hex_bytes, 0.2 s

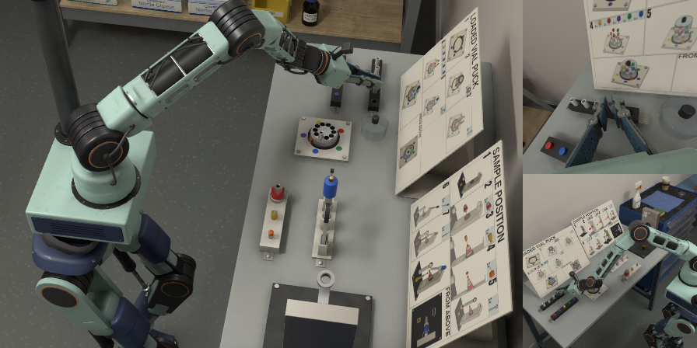R 319 1475 1545, 80 55 23, 28 0 -96, 11. Base. Camera 1536, 1 77 64, 100 -2 0

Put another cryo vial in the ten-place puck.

89984A714800800800FF9800800800
